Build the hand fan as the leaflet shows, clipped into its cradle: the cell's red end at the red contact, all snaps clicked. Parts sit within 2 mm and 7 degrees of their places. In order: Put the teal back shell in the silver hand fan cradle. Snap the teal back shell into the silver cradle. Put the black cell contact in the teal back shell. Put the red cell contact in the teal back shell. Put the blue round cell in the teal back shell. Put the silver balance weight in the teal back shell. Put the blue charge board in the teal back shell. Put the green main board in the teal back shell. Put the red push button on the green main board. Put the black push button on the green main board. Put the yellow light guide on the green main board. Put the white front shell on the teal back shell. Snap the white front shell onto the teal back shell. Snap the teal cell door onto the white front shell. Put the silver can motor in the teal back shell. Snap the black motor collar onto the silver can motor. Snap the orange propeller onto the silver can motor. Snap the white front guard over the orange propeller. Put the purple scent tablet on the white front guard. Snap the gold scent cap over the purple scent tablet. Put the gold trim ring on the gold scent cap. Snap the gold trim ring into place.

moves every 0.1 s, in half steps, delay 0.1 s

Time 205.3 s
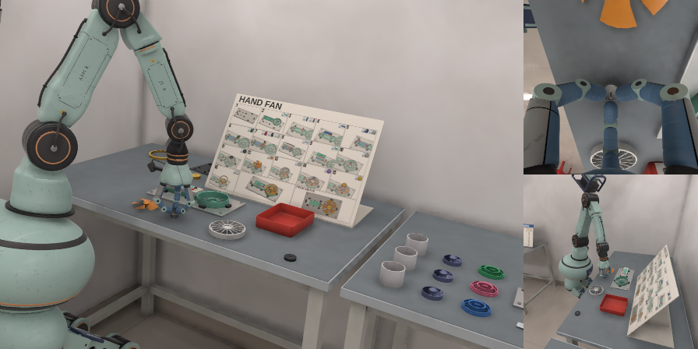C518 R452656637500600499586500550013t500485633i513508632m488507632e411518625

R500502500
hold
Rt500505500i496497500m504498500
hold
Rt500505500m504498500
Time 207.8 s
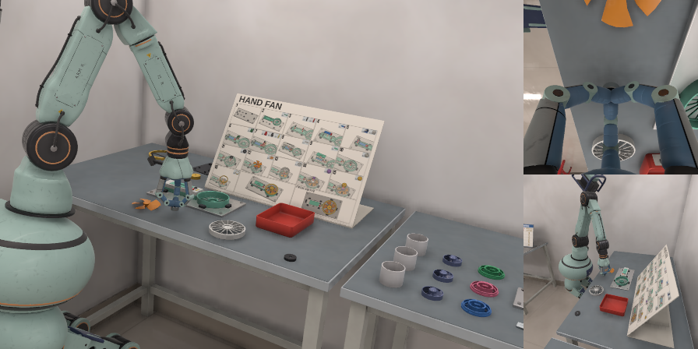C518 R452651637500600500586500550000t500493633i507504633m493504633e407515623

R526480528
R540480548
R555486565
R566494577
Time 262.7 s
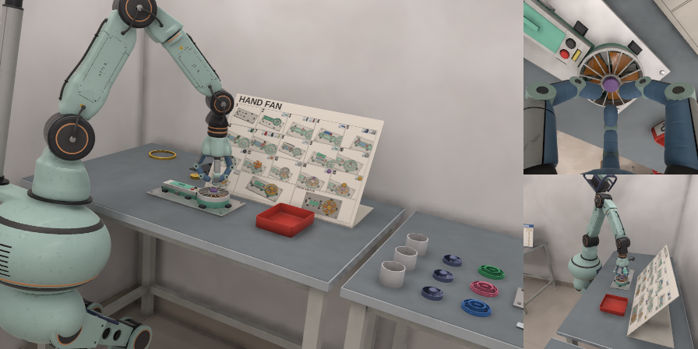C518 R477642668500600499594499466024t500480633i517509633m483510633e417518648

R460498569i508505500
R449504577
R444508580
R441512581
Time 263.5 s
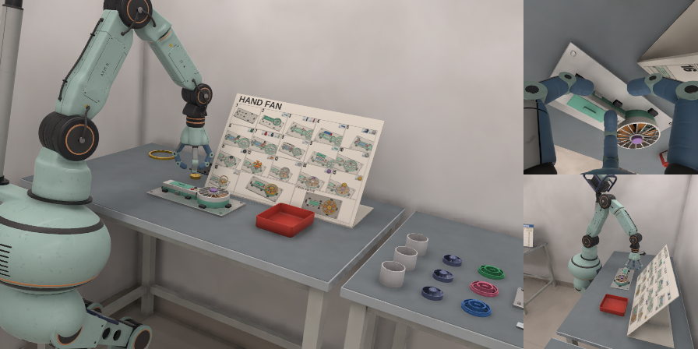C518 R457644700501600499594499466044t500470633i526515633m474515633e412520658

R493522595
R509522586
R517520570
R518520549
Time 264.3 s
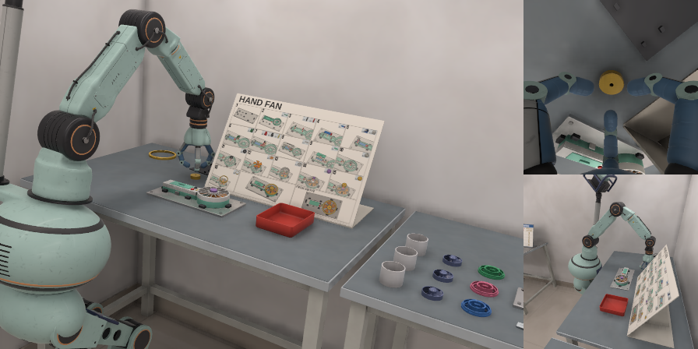C518 R458652728500600499594499466044t500470633i526515633m474515633e418533675

hold
R500510500
R500520500
R501524498
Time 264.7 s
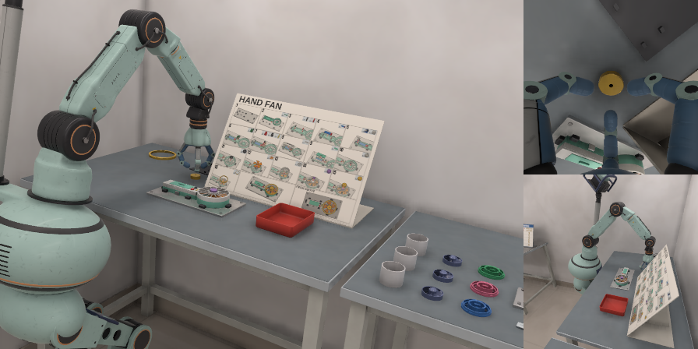C518 R458653728501600500594499466044t500470633i526515633m474515633e419533675

R501520498
R500516500
R500512500
R500508500
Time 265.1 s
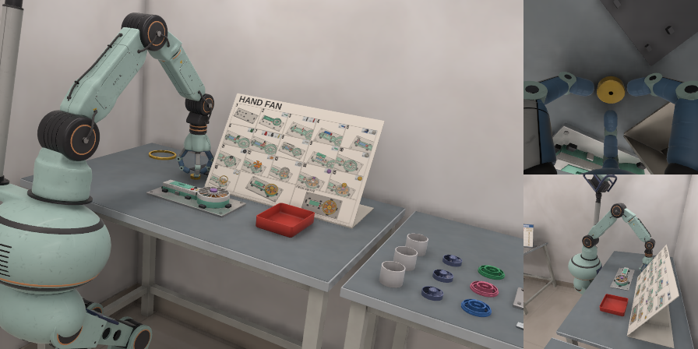C518 R458657728501600500594499466044t500470633i526515633m474515633e420535677

hold
R500502500
Rt500503500i495497500m505498500
Rt500510500
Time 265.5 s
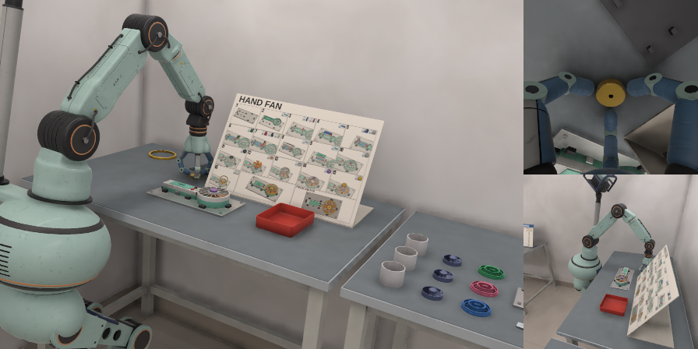C518 R458658728501600500594499466044t500470633i526515633m474515633e420536677

Rt500506500m505497500
Rt500504500i495497500m504497500
Rt500502500m504497500
Rm504498500
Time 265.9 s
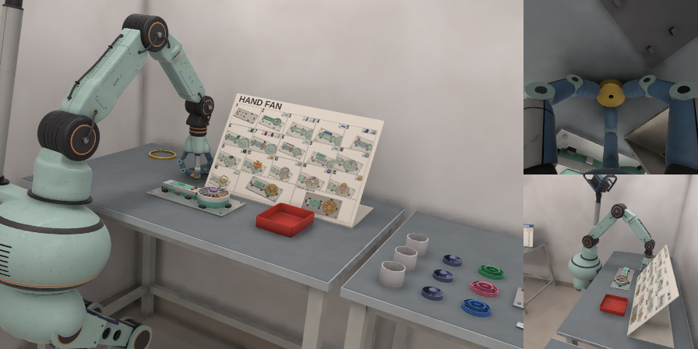C518 R458658728501600500594499466030t500477633i520511633m479512633e420536677

Rt500498499i499499499m501499499
Rt500500498i496498497m504498497
hold
Rt500503499i496498498m504498498
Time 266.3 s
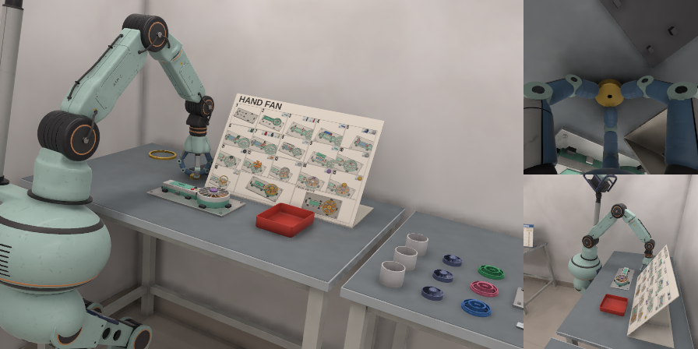C518 R458658728501600500594499466029t500476632i519511633m481511632e420536677

Rm503499499
Rt500502500
hold
R500498500
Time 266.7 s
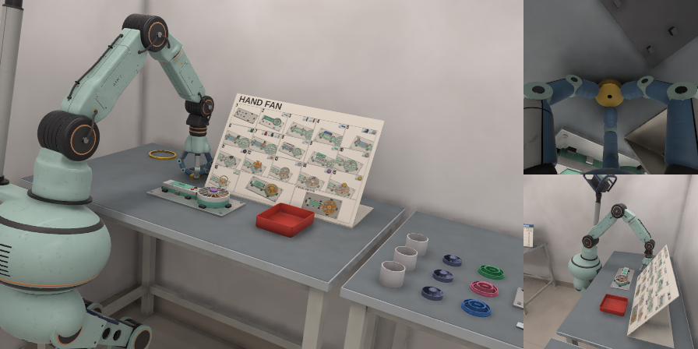C518 R458658728501600500594499466029t500476632i519511633m480511633e420536677

R500496500
R500490500
R500484500
R500480500
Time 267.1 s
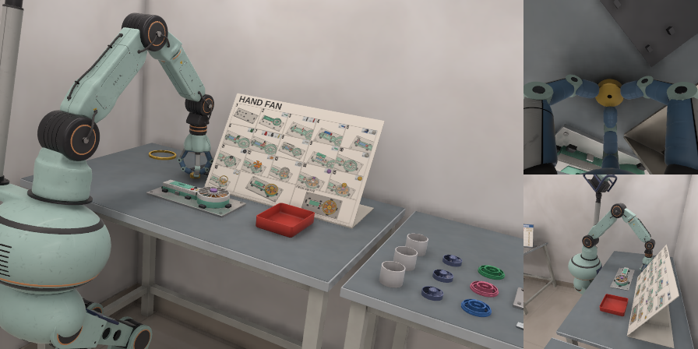C518 R458657728501600500594499466029t500476633i519511633m480511633e420535677

R500480500
R500486500
R500492500
R500496500
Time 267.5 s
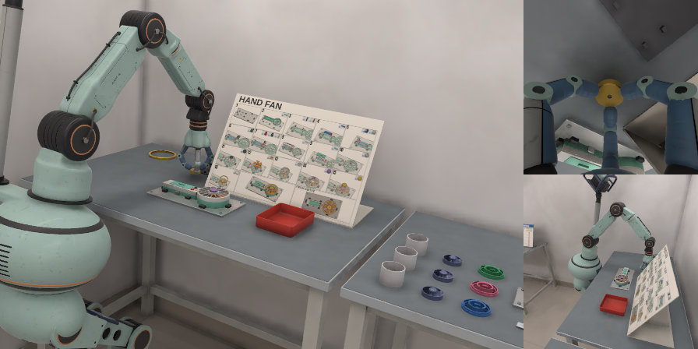C518 R458653728501600500594499466029t500476633i519511633m480511633e419533675

hold
hold
R493492485
R486482467
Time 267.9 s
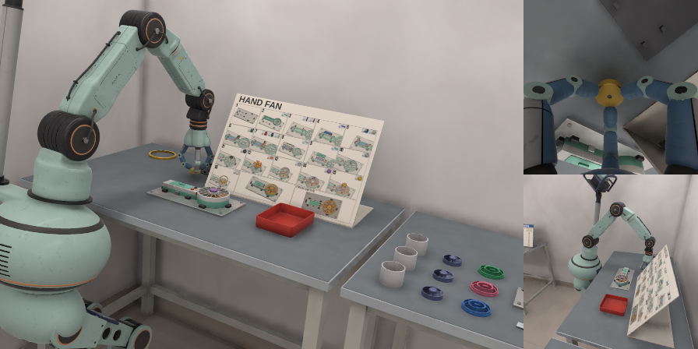C518 R458653727501600500594499466029t500476633i519511633m480511633e419533675

R482478445t500503498m504499498
R482478427
R493478413499500502500
R507478405i497497498
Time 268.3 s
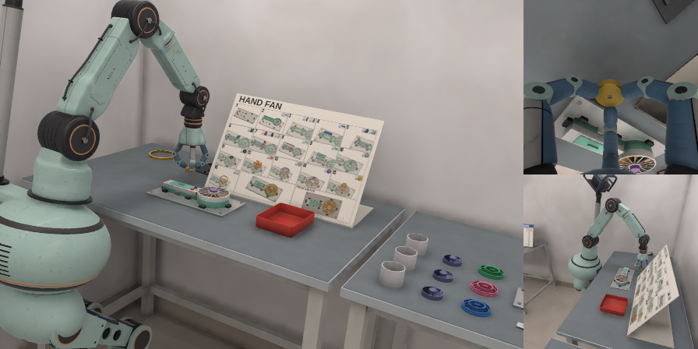C518 R454648714501600500594499466029t500476632i519511633m481511633e415526667

R526482405
R539484410
R550486414
R556488416497500501500
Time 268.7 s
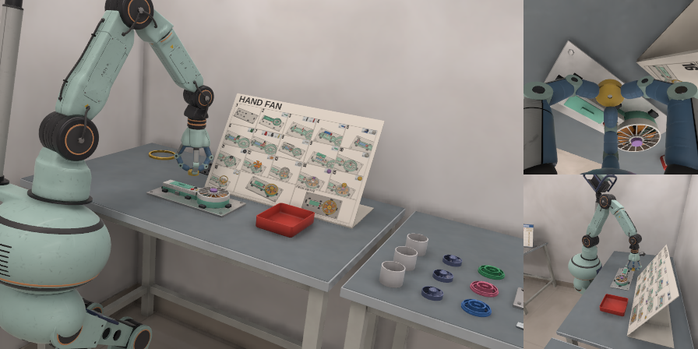C518 R460644694500600500594500466029t500476632i519511633m481511633e413520657

R562490416
R559494419
R551498425
R542500432
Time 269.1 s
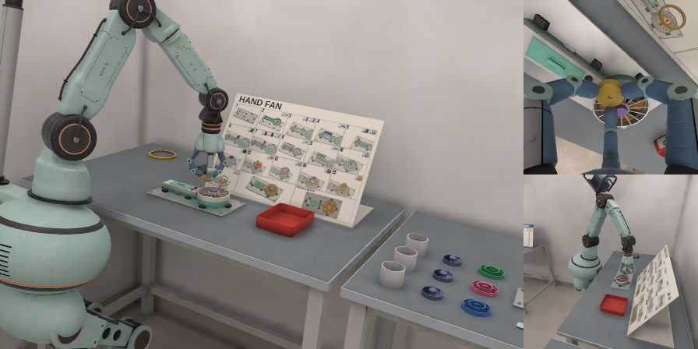C518 R473642676499600500594501466029t500476632i519511633m481511633e416519651

R528506451
R516512468
R506508483
R502502494
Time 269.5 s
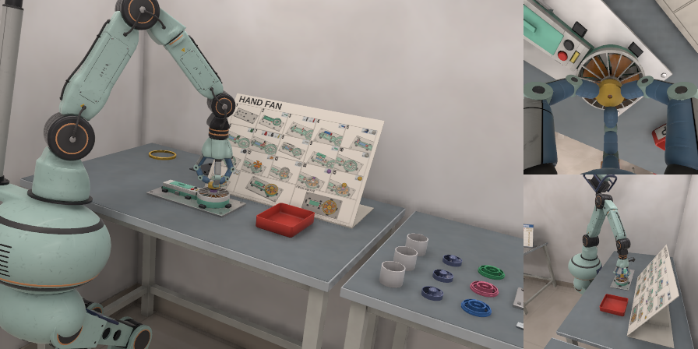C518 R478644667499600499594501466029t500476632i519511633m481511633e419519649

hold
hold
R499504502499500497500
R500510500
R500514500499498497500
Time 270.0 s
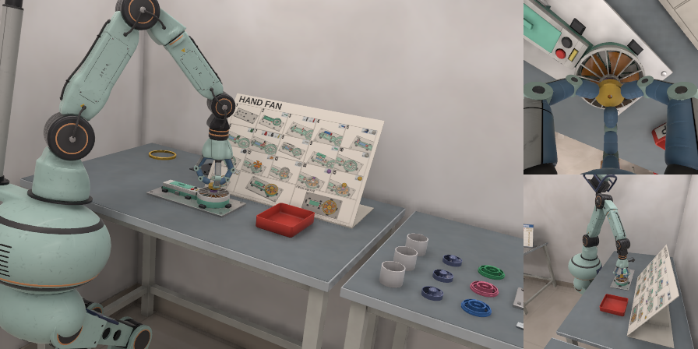C518 R478644666500600499594500466029t500476632i519511633m481511633e420519649

R500514500
R498512499
R498508499
R500504500
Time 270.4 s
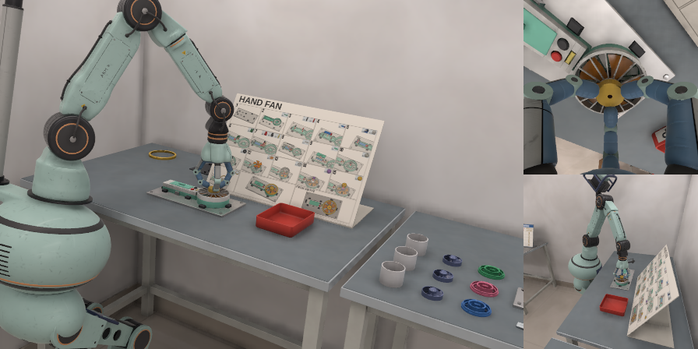C518 R478647666501600498594498467029t500476632i519511633m481511633e421520649

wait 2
R500504500
R500506500
R500510500
R500512500
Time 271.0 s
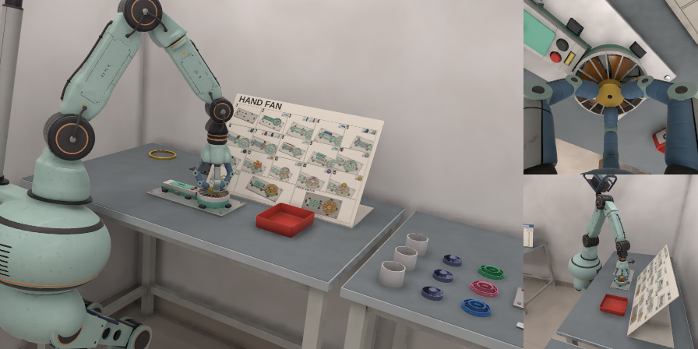C518 R478648666501600498594498467029t500476632i519511632m481511632e421520650

R500512500
R500512500
R500514500
hold
R501514498
hold
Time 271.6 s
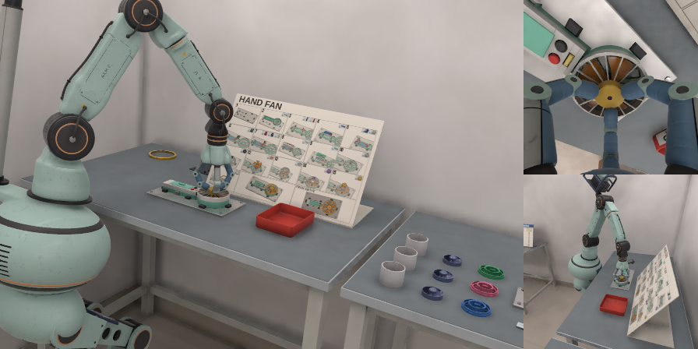C518 R478648667501600499594498467029t500476631i519511631m481511632e422521650

hold
R500508500
R500504500
R501502498
R501498498t500502500i497498499m503498499
Rt500501500i499500500m501499500
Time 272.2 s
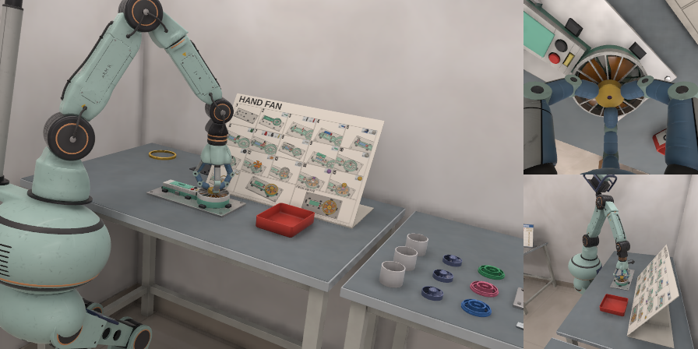C518 R478648667501600499594498467029t500476632i519510632m481511632e422521650

Rt500499499i501501499m499501499
Rt500497499i502502499m497502499
R500500500
Rt500498500i503502500m497502500
Rt500500501i503501501m498501501
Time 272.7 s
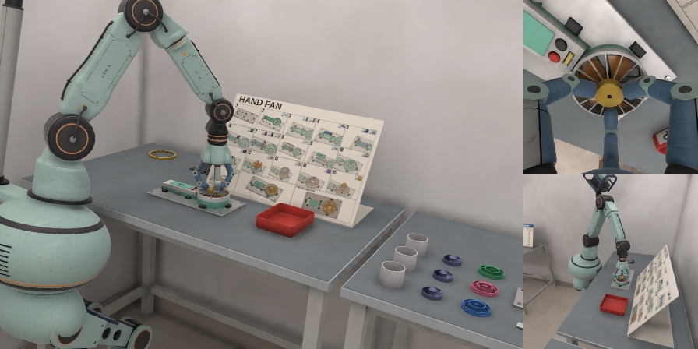C518 R478648666501600498594498467034t500473631i521512631m479513631e421521650

R500496500t500500501i502501501
R500492500
R500486500i501501501
R500480500
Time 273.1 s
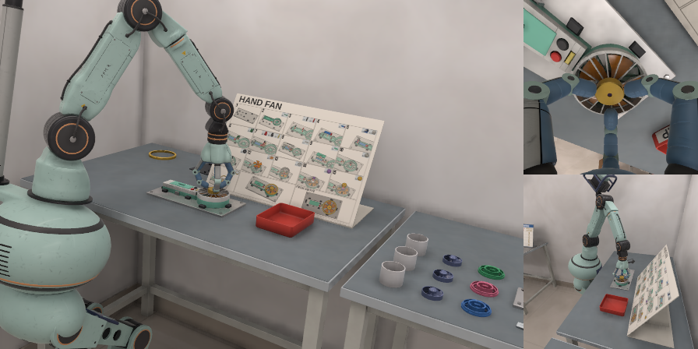C518 R478647666501600498594498467037t500473632i523513632m477513632e421520649

R500474500
R500474500
R500486500
R500496500
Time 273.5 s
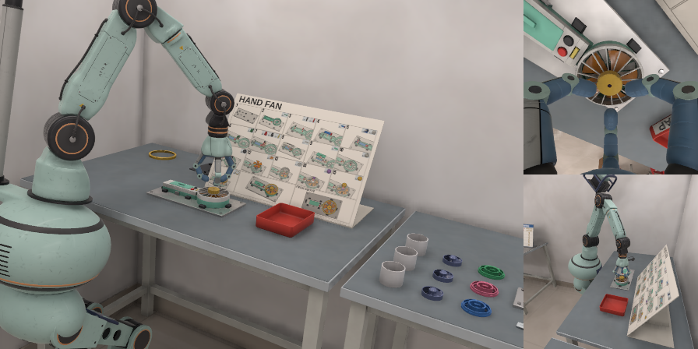C518 R478642666501600498594498467037t500473632i523513633m477513632e418518648

hold
hold
R486494514
R471490532t500495501i505503501m494503501
R456490550500498500500t500491507i512507512m488507512
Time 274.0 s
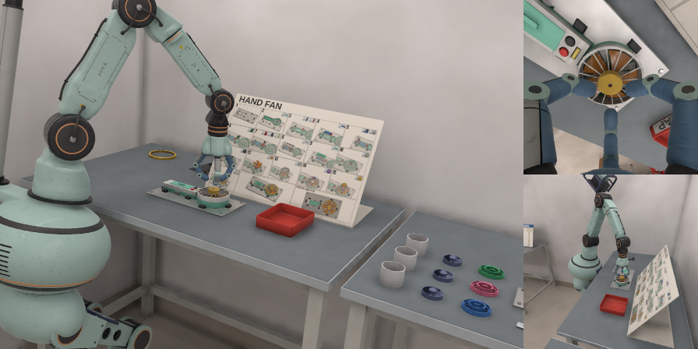C518 R477641667501600498594498467037t500473632i523513633m477513632e417518648

R447496564500496500500t500473514i522512513m479512513
R438498578502496501500t500468513i524514511m476514511
R433500584502496501500i521512504m479512505
R435502585501496503500t500487501i513508501m486508502
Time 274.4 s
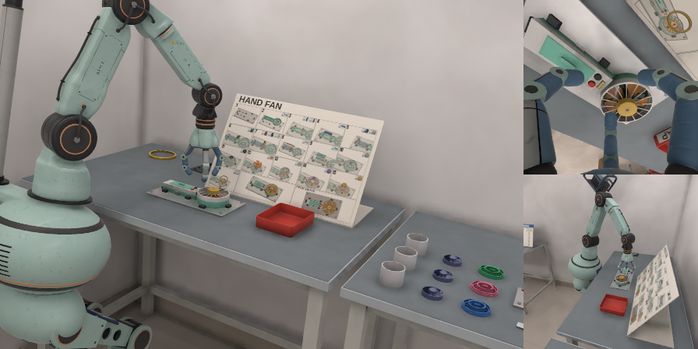C518 R466640681502600498595498469082t500450645i542524645m459524645e411516650

R438502588501496503500
R441504592502496501500t500498499
R443506594502496501500
R444506597501496503500
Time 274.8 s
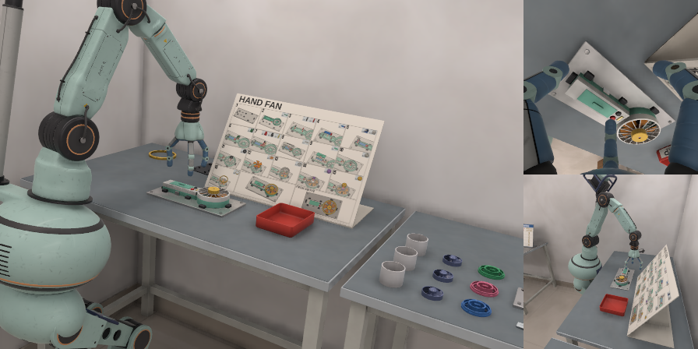C518 R453640700502600499596498472110t500437646i555532646m445532647e408517655

R446506595501496503500
R450506597502496501500
R451508599502496501500
R457508601502496501500
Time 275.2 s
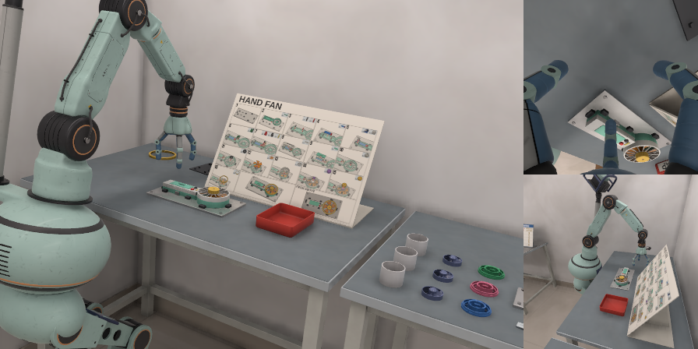C518 R441642721501600499597498474111t500436647i555532646m445532647e407522665

R459510602502496501500
R461510601502496501500
R463510602502496501500
R467510603502496501500
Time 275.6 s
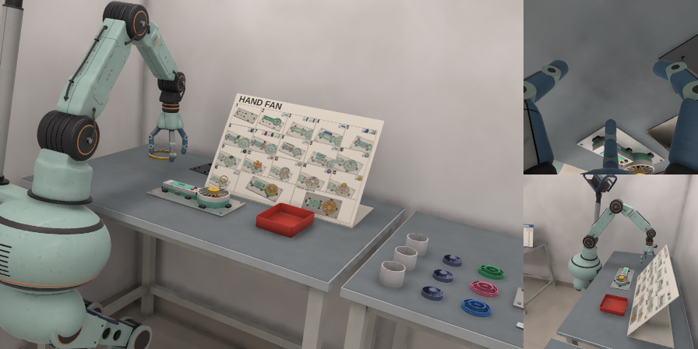C518 R432643743501600499597498477111t500436647i555532646m445532647e406530678

R471512604502496501500
R473514605502496501500
R475514604504496501500
R479514594504496501500
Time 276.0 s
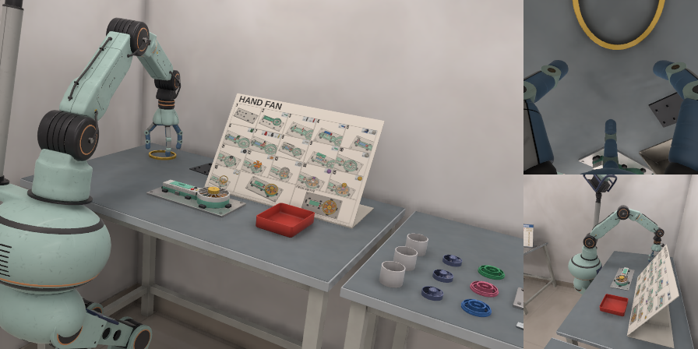C518 R425646766501600499598499480111t500436647i555532646m445532647e405543692

R484514579502496501500
R489516560
R494516540
R498510518
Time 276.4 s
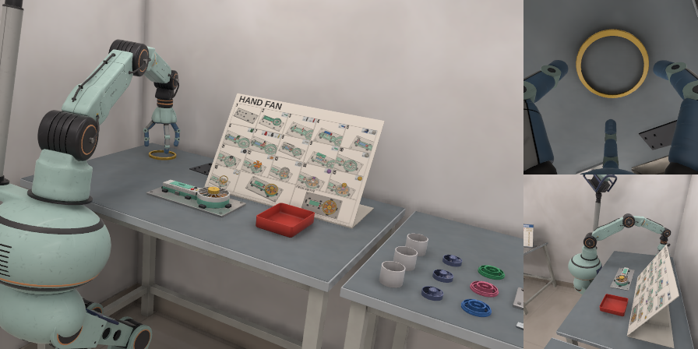C518 R422649783501600499598499482111t500436647i555532646m445532647e404560703

hold
R500500500
hold
R500502500
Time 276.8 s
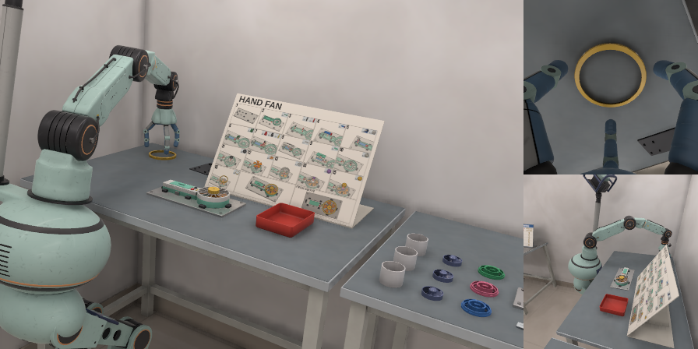C518 R421650786501600500598499482111t500436647i555532646m445532647e403563704

R500512500
R500522500
R500524500
R500522500
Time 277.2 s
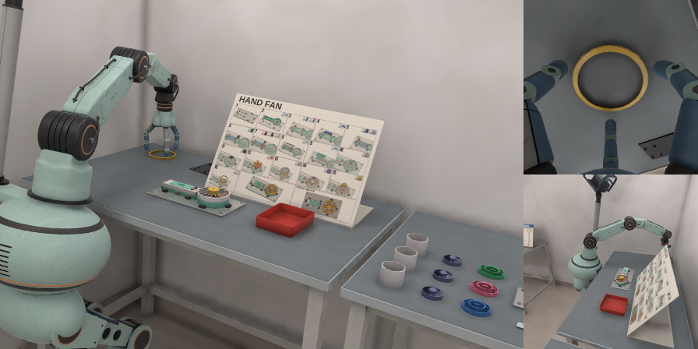C518 R421653786501600500598499482111t500436647i555532646m445532647e404563705

R500516500
R500512500
R500510500
R500506500
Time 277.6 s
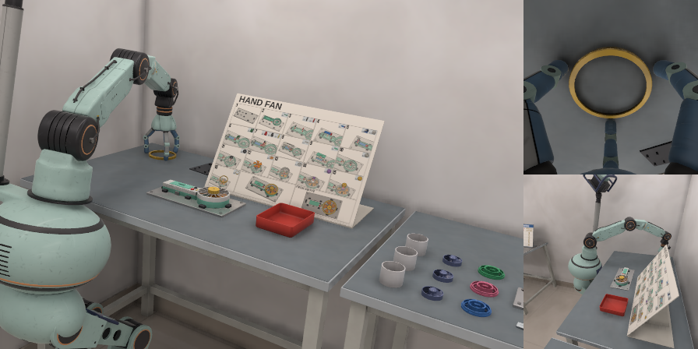C518 R421657786501600500598499482111t500436647i555532646m445532647e404565705

hold
hold
Rt500507500i495497500m505498500
Rm508495500
Rm504498500
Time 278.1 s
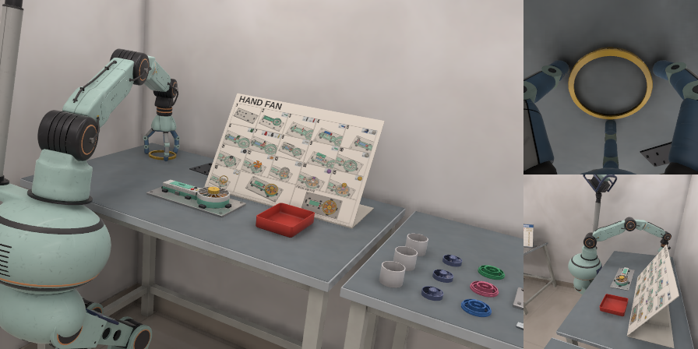C518 R421657786501600500598499482108t500439647i554531646m446531647e404565706

Rt500502500i495497500m504497500
Rt500499500m503498500
Rt500501501i493496501m507496501
hold
Rt500505500m508496500
Ri493496500m507496500
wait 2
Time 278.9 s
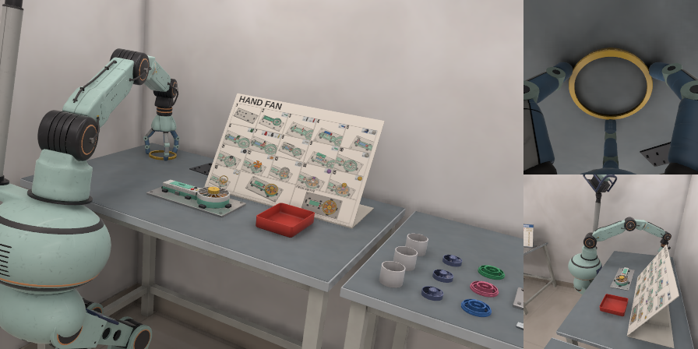C518 R421657786501600500598499482101t500441647i551529646m449529646e404565705

R500500500
R500498500
R500490500
R500484500
R500480500
R499480502
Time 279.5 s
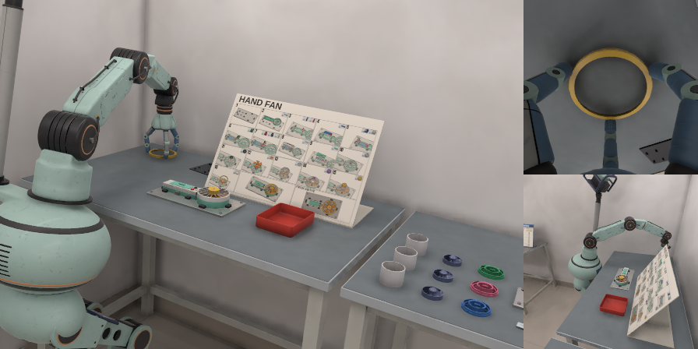C518 R421655786501600500598499482101t500441647i551529646m449529646e404564705

R499484502
R500492500
R500496500
hold
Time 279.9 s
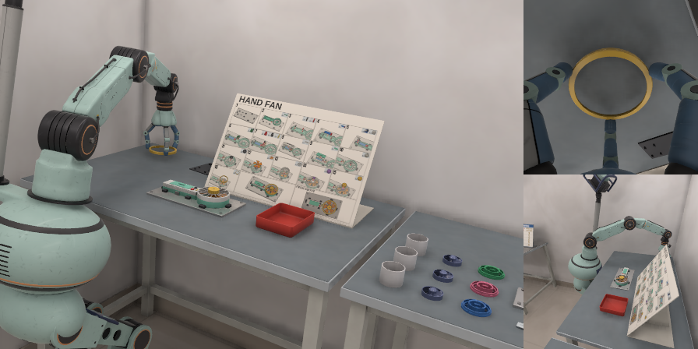C518 R421652786501600500598499482101t500441647i551529646m449529646e403563705

hold
Ri494495500m506496500
R501498498
R503482491
R509462482500498500500
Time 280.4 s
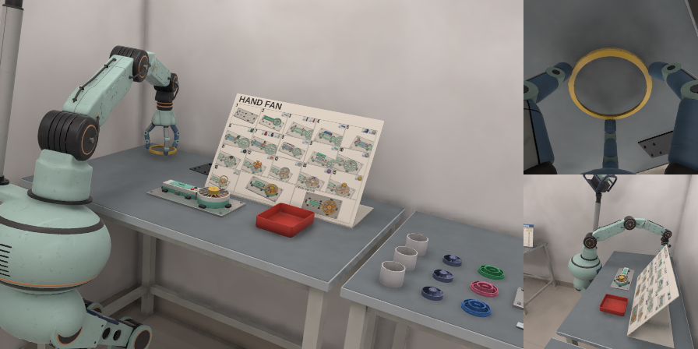C518 R421651785501600500598499482101t500441647i551528646m449529646e403563704

R521452459
R531452437500498500500
R538456418500496500500
R545462406500496500500
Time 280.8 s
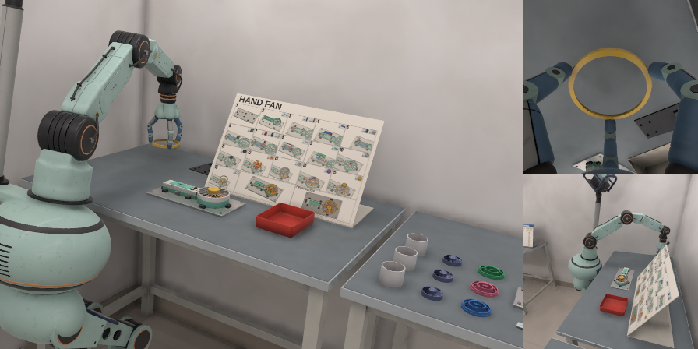C518 R426641775501600501599499484101t500441647i551528646m449529646e405551697

R549472401498496499500
R549478401497496501500
R549482399497496501500
R550486397498496499500
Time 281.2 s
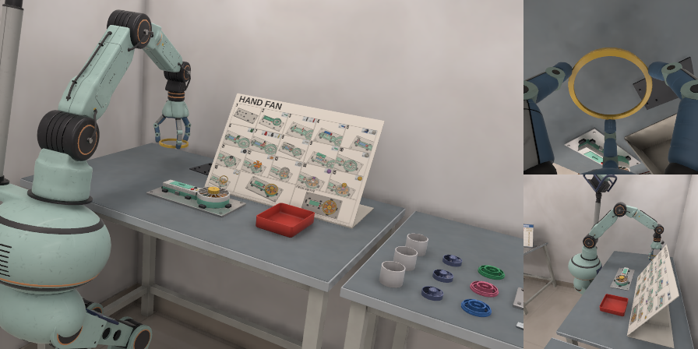C518 R437636754500600501599500487101t500441647i551528646m449529646e408535683

R549490399498496499500
R550492397498496499500i494497500m505495500
R550492397498496499500
R549494399498496499500
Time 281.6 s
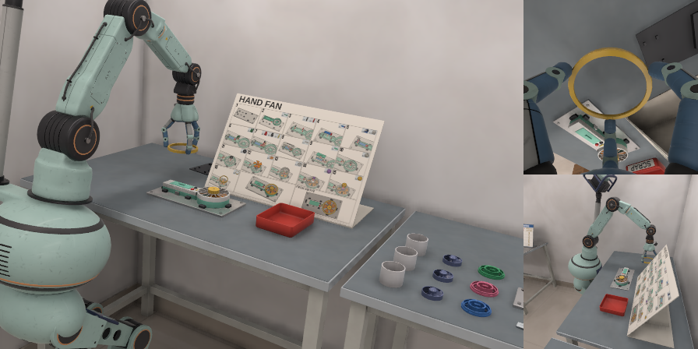C518 R447633731501600501600500491101t500441647i551528646m449528646e409525669

R551498399498496499500
R549502399498496499500
R550504397498496499500
R550506397498496499500
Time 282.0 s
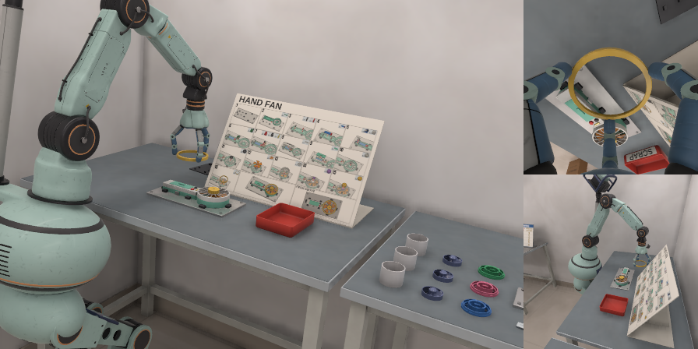C518 R458633709501600501600499494101t500441647i551528646m448528646e409519658

R550508397498496499500m506497500
R550510397498496499500
R549516399498496499500
R549522401498494499500
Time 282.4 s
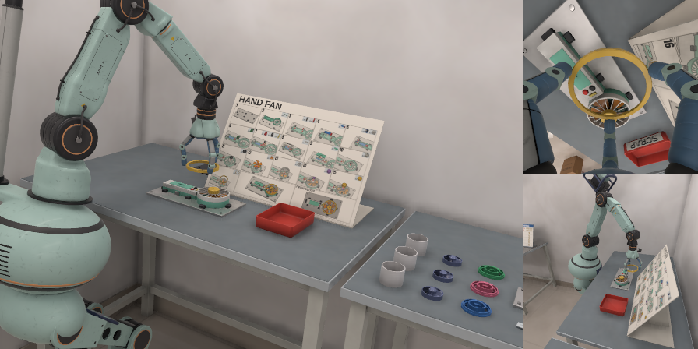C518 R468635687500600501600500497101t500441647i551528646m448528646e411517651

R544526414
R537532426498496499500
R523532453
R514532473
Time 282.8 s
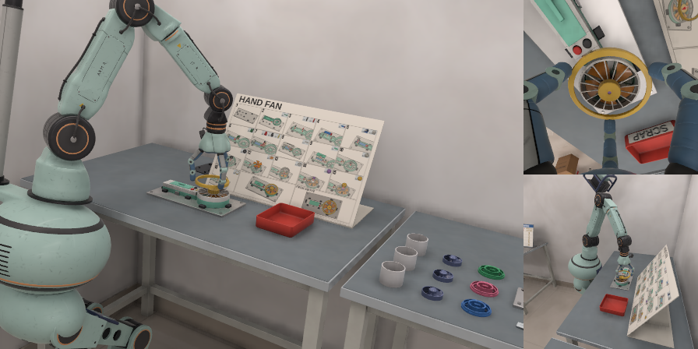C518 R477641669500600501600500500101t500441647i551528646m448528646e416518648

R506520489i495496500
hold
R500500500
hold
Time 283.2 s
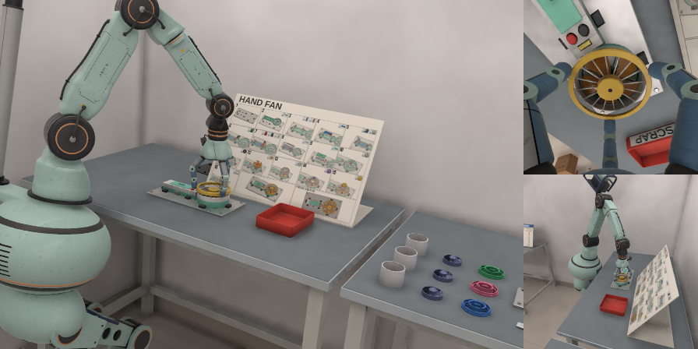C518 R478644667500600500600500500101t500441647i551528646m449528646e419519648

hold
R500504500
R500508500
R500512500
R500512500502500501500
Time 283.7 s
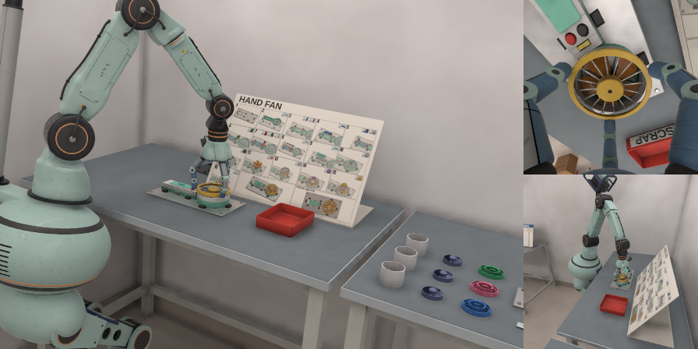C518 R478645667501600500600499500101t500441647i551528646m449528646e420519649

R500510500
R500508500
hold
hold
